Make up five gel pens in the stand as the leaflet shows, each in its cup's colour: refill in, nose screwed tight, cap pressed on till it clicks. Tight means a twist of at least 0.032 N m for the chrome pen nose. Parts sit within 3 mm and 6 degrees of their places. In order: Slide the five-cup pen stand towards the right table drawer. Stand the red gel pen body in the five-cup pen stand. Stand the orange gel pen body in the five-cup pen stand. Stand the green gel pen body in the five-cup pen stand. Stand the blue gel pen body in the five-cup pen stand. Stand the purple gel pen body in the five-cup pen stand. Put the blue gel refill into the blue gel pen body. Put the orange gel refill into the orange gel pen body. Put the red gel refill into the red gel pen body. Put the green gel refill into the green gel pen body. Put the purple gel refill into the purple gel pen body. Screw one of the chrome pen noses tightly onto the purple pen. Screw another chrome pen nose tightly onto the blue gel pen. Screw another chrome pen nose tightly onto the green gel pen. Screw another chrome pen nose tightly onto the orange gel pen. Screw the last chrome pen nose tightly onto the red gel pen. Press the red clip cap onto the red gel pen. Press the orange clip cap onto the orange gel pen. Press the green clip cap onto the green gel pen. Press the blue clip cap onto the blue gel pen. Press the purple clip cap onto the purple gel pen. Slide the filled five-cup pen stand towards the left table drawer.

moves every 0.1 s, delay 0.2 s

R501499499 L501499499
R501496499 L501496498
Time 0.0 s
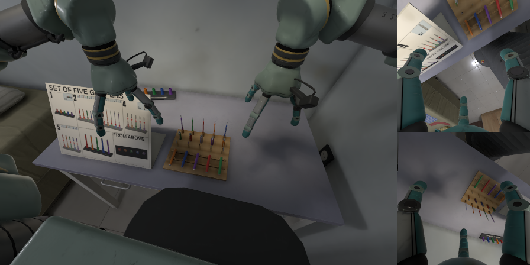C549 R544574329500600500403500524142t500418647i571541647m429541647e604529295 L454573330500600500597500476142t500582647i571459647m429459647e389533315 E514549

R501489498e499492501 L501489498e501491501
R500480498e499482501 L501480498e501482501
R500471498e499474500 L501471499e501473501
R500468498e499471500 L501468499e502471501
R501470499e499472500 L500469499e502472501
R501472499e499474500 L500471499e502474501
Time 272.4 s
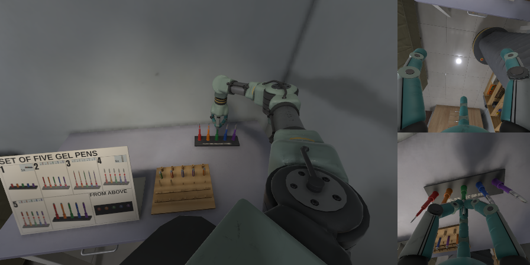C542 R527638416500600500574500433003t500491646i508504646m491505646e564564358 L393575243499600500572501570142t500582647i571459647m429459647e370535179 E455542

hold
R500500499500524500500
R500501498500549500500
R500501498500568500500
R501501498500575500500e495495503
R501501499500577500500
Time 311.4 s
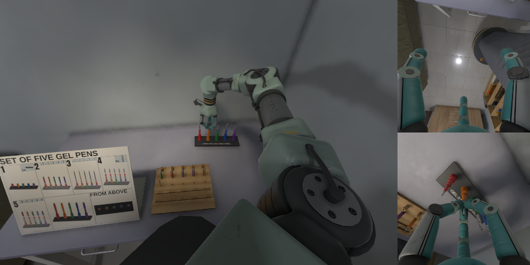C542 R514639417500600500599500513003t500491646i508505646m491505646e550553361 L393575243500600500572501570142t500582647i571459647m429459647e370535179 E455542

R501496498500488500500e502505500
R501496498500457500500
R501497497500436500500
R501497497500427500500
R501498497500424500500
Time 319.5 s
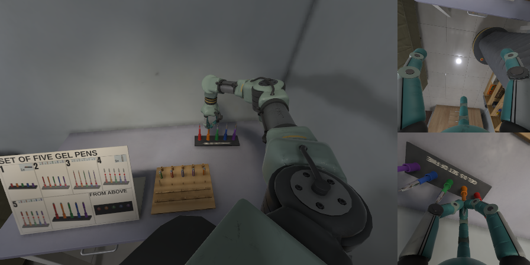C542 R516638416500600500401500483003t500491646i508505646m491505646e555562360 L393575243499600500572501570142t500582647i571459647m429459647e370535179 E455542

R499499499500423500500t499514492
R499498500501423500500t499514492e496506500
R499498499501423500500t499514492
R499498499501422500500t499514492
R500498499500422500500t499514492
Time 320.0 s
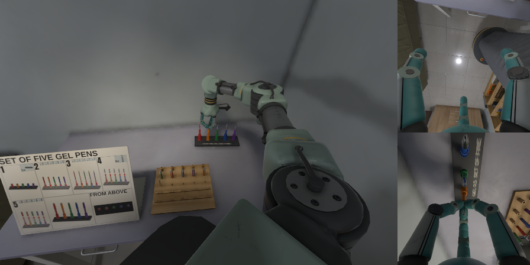C542 R515638417500600500472500404003t500491646i508505646m491505646e555565360 L393575243500600500572501570142t500582647i571459647m429459647e370535179 E455542

R499498499500422500500t499514492e495503501
R499498498500423500500t499514492
R499498498500434500500t499514492
R500498498500457500500t499514492
Rt499514493m517489489
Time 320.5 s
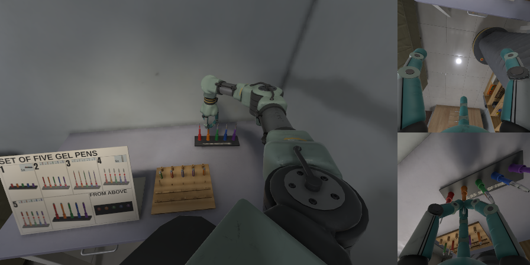C542 R515638417500600500573500431003t500491646i508505646m491505646e555566359 L393575243500600500572501570142t500582647i571459647m429459647e370535179 E455542

Rt499514493
Rt499514492
Rt499514492m518489488
Rt498514492
Rt498513493
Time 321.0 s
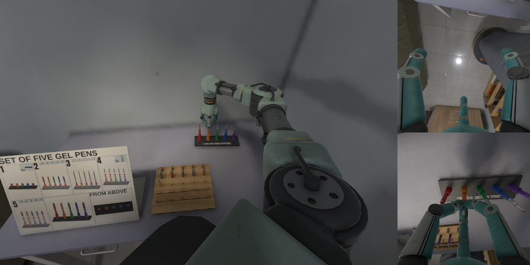C542 R515638417500600500584500446003t500492646i508505646m491505646e555567359 L393575243499600500572501570142t500582647i571459647m429459647e370535179 E455542

Rt498513492
R500497498t498514492
Rt498514493
Rt498513493
R500498498t498514493
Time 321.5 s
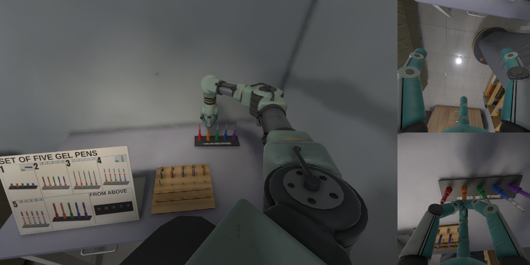C542 R515638417500600500584500445003t500492646i508505646m491505646e555567359 L393575243499600500572501570142t500582647i571459647m429459647e370535179 E455542

Rt498514492
Rt498514492
Rt498514492
R500501498t498514492m518490488
R501503498500502500500t498514492
R501503498500522500500t498514492
R501501498500546500500t498513492
R501501498500566500500t498513492
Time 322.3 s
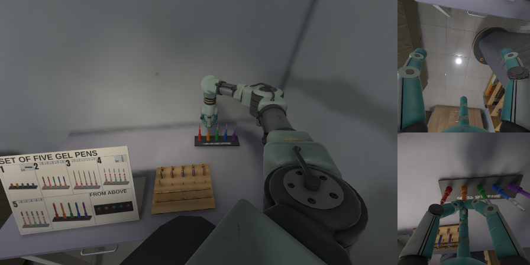C542 R515638417500600500583500444003t500492646i508505646m491505646e555567359 L393575243499600500572501570142t500582647i571459647m429459647e370534179 E455542

R502501499500575500500t498513492
R501501499500577500500t498513493i485492491e496495501
R501501498500578500500t498513493
R501501498500578500500t498513493
R501501498500578500500t498513493
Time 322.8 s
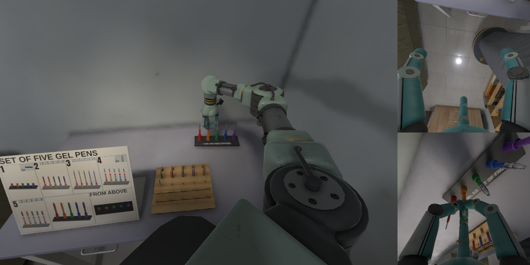C542 R515639417500600500503500400003t500492646i508505646m491505646e555565360 L393575243500600500572501570142t500582647i571459647m429459647e370535179 E455542

R501501498500578500500t498513493
R501501497500578500500t498513493e496495502
R501501497500578500500t498513493
R501501497499579500500t498513493
R501501498499579500500t498513493
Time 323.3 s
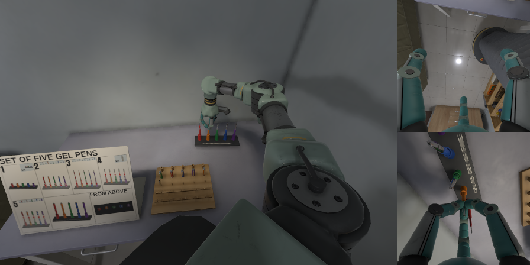C542 R515639416500600500412500453003t500492646i508505646m491505646e555563360 L393575243500600500572501570142t500582647i571459647m429459647e370535179 E455542

R500501498500578500500t498513493e493493502
R500501498500578500500t498513493m517489488
R500501498500578500500t498513493
R500501498500578500500t498513493
R500501499500578500500t498513493
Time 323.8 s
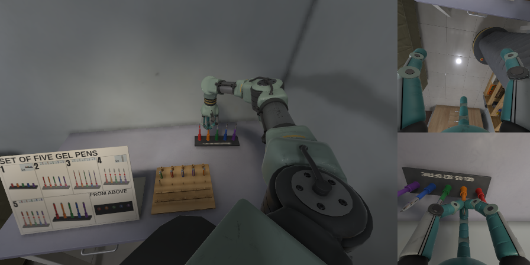C542 R515639416500600500420500559003t500492646i508505646m491505646e555560360 L393575243500600500572501570142t500582647i571459647m429459647e370535179 E455542

R500501499500578500500t498513493e492494502
R500501499500578500500t498513493
R500501499500579500500t498513493
R500501499500579500500t498513493
R501501499500578500500t498513493e492495502
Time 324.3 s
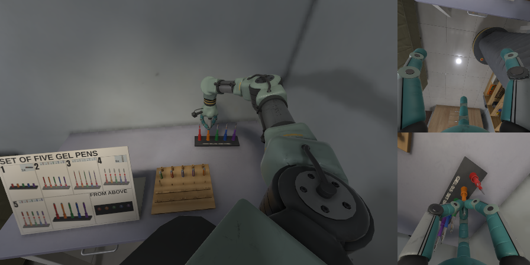C542 R515639416500600500518500598003t500492646i508505646m491505646e553558361 L393575243500600500572501570142t500582647i571459647m429459647e370535179 E455542

R501501499500578500500t498513493
R501501499500578500500t498513493
R501501499500576500500t498513493e491493502
R501499499500556500500t498513493
R501496499500529500500t498513493
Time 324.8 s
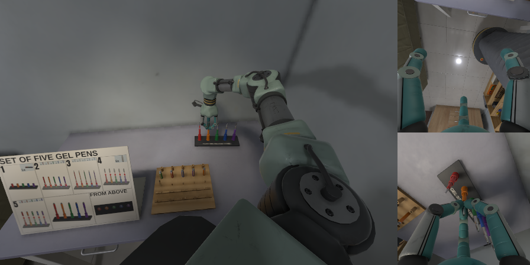C542 R514639417500600500597500526003t500492646i508505646m491505646e551555361 L393575243500600500572501570142t500582647i571459647m429459647e370535179 E455542

R501496498500491500500t498514493
R500496498500459500500t498514492
R500497498500438500500t498514492
R500498498500430500500t498514492i484492490
R501498497500427500500t498514492e501508500
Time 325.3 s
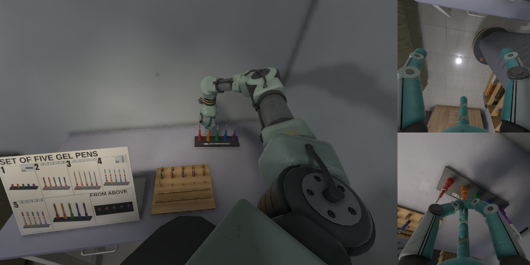C542 R515639416500600500598500518003t500491646i508505646m491505646e552555361 L393576243500600500572501570142t500582647i571459647m429459647e370535179 E455542

R501498498500427500500t498514492
R501498498500426500500t498514492
R501498498500426500500t498514492
R501498498500426500500t498514492e499506500
R501499498500426500500t498514492
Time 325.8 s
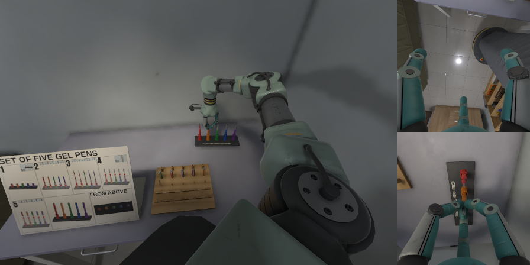C542 R515638416500600500533500594003t500492646i508505646m491505646e554558361 L393575243499600500572501570142t500582647i571459647m429459647e370535179 E455542

R501498498500426500500t498514492
R501499498500426500500t498514492m517490489
R501498499500427500500t498514492
R501498499500427500500t498514492
R501498499500426500500t498514492e497505500
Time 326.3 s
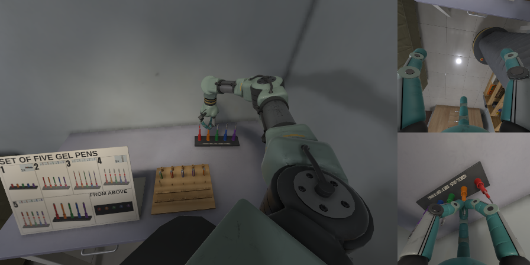C542 R515639416500600500433500575003t500492646i508505646m491505646e555561360 L393575243499600500572501570142t500582647i571459647m429459647e370535179 E455542

R501498499500426500500t498513492
R501498499500426500500t498513492
R500498499500426500500t498513492
R500498499500426500500t498513493
R500499499500429500500t498513493
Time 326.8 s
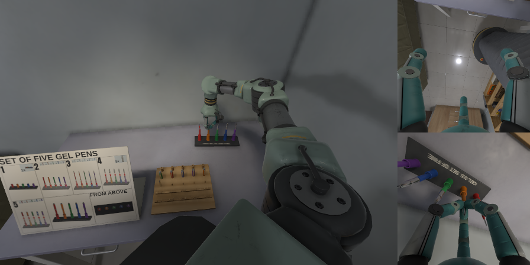C542 R515638416500600500403500478003t500492646i508505646m491505646e555563360 L393575243499600500572501570142t500582647i571459647m429459647e370535179 E455542

R500501499501448500500t498513493e496504501
R500503499501473500500t498513492
R500503498501509500500t498513492
R500501498500539500500t498513493
R500501498500559500500t498513493
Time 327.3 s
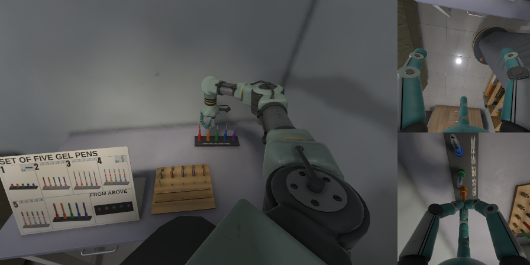C542 R515639416500600500442500418003t500492646i508505646m491505646e555565360 L393575243499600500572501570142t500582647i571459647m429459647e370535179 E455542

R500501498500567500500t498513493
R500501498500570500500t498513493e495496502
R500501498500571500500t498513493
R500501498500571500500t498513493
R500501498500571500500t498513493
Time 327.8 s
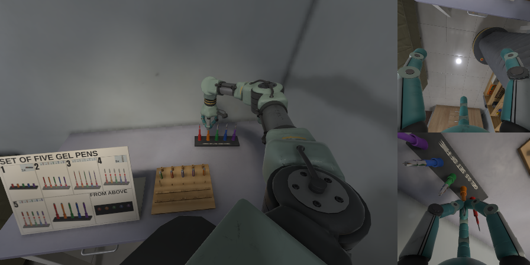C542 R515639416500600500401500485003t500491646i508505646m491505646e555563360 L393575243499600500572501570142t500582647i571459647m429459647e370535179 E455542

R500501498500571500500t498513493e494493501
R500501498500571500500t498513493
R500501498500571500500t498513493
R500501498500571500500t498513493
R500501499500571500500t498513493m517489489
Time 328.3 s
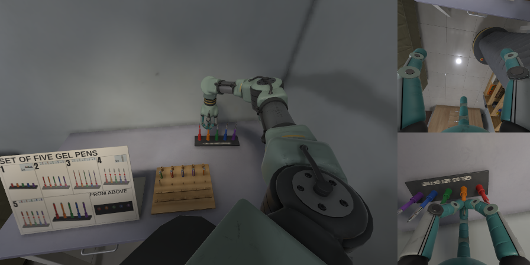C542 R515639416500600500434500575003t500491646i508505646m491505646e554560361 L393575243500600500572501570142t500582647i571459647m429459647e370535179 E455542

R500501499500571500500t498513493i484493490
R500501499500572500500t498513493e493495501
R501500499500569500500t498513493i483494490
R501499499500551500500t498513493m516488488
R501497499500529500500t498513493i483495490
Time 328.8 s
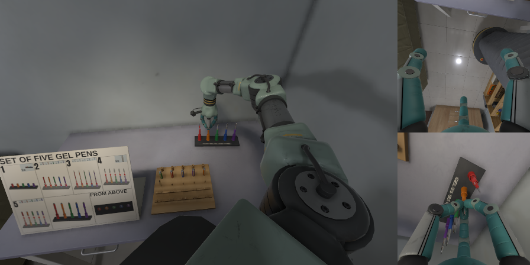C542 R514639416500600500529500596003t500492646i509504646m492506646e553558361 L393575243499600500572501570142t500582647i571459647m429459647e370535179 E455542

Rt498513493m516487488
Rt498513493
Rt498513493
Rt498513493m517489489
R500498498t498513493
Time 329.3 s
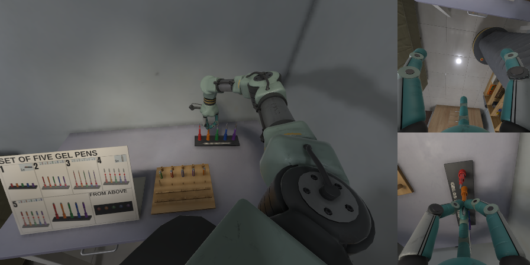C542 R515638416500600500560500580003t500491646i508505646m491504646e553556361 L393574243500600500572501570142t500582647i571459647m429459647e370534179 E455542

Rt498513493i485492491m518491489
Rt498513493m519491487
Rt498513493i485491490m520491487
Rt499507497i491495495m512495494
R501499499t500501500i499500500m501499500
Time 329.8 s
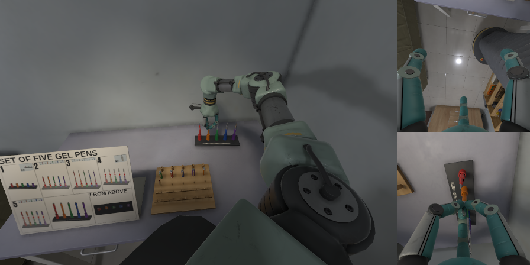C542 R515638416500600500560500580003t500492646i507507646m490503646e553556361 L393574243499600500572501570142t500582647i571459647m429459647e370534179 E455542

Rt500499500i501501500m499501500
Rt500498500i502501500m498501500
Rt500497499i503502499m497501499
Rt500493500i506503500m495503500
Rt500493500i506502500m496504500
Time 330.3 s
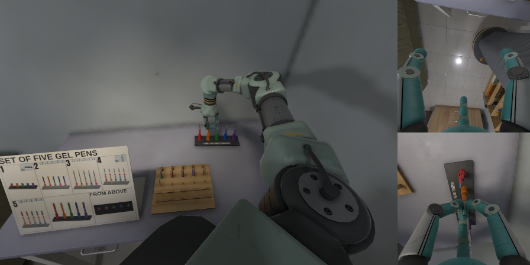C542 R515639416500600500560500580008t500489647i509508646m488505647e553557361 L393574243499600500572501570142t500582647i571459647m429459647e370534179 E455542

Rm498503500
Rm500502500
R501498498i501499500
hold
hold
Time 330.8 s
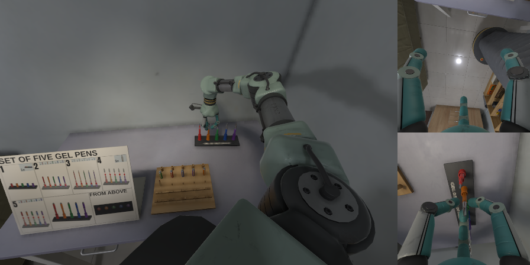C542 R515639416500600500560500580020t500482647i515509646m484509646e553557361 L393574243500600500572501570142t500582647i571459647m429459647e370534179 E455542

hold
R501498500t500505500i497498500m504498500
R501498500501500501500
R501498500t500505500i496498500m504498500
Rt500505500i496498500m504498500
R501498499500500500500t500505500i496498500m504498500
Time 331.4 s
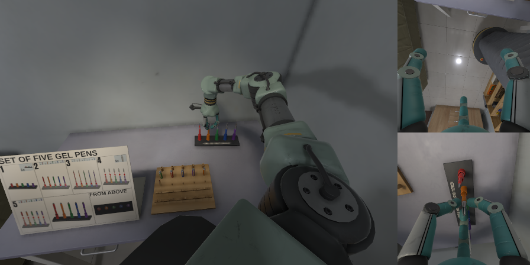C542 R515639416500600500560500580012t500487647i513507646m488507646e553557361 L393574243500600500572501570142t500582647i571459647m429459647e370534179 E455542

Rt500505500i496498500m504498500
Rt500501500i496498500m501500500
Rt500505497i494497496m506496496
Rt500510494i488493492m513492492
Rt500514491i483490488m518489487
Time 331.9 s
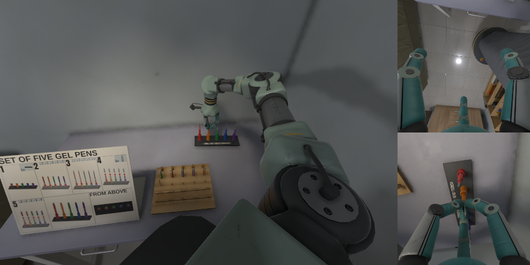C542 R515639417500600500560500580006t500490647i510506647m490506647e553557361 L393574243499600500572501570142t500582647i571459647m429459647e370534179 E455542

Rt500513492i484491489m518490488
Rt500512493
Rm517491489
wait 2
R501498499t500517490i478488484m523487483
R502499501t500518489i476487482m525486481
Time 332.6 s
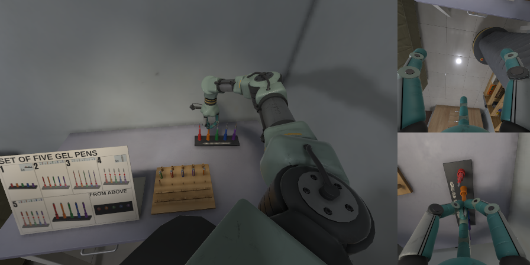C542 R515639417500600500560500580003t500492645i509505646m491505646e553557361 L393574243499600500572501570142t500582647i571459647m429459647e370534179 E455542

R503500502
R504501502
R504501502
hold
hold
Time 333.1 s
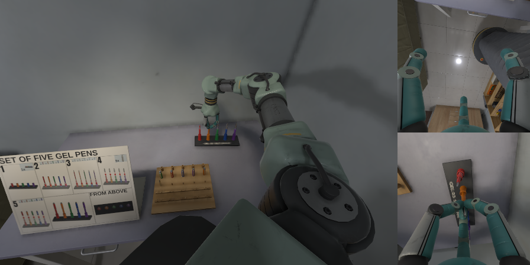C542 R516639418499600500560500580002t500492646i509503645m491504646e553557361 L393575243500600500572500570142t500582647i571459647m429459647e371534180 E455542

Rt500519488i476490483
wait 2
R504501500500515500500
R504501499500527500500
R504501499500526500500
R504501499500516499500
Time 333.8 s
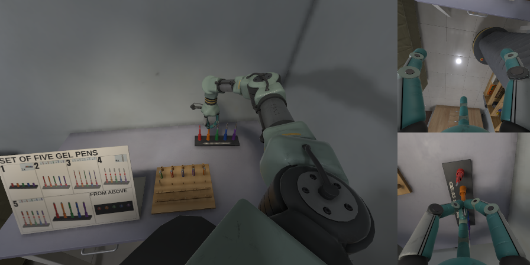C542 R516639418499600500566501575002t500492646i508504645m491504646e553557361 L393575243500600500572500570142t500582647i571459647m429459647e371534180 E455542

hold
hold
hold
hold
R504500500501515500500e495496502
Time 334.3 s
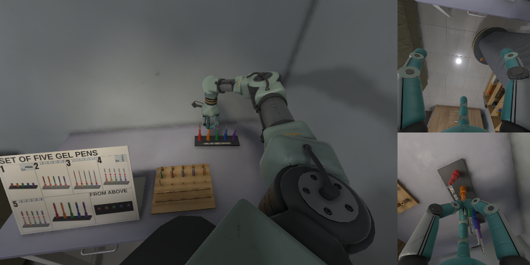C542 R516639417499600500579501562002t500492646i509504645m491504646e553557361 L393575243500600500572500570142t500582647i571459647m429459647e371534179 E455542

R505501500500527500500e495497501
R505501500500526499500
R505501499500516499500
hold
Ri474492482
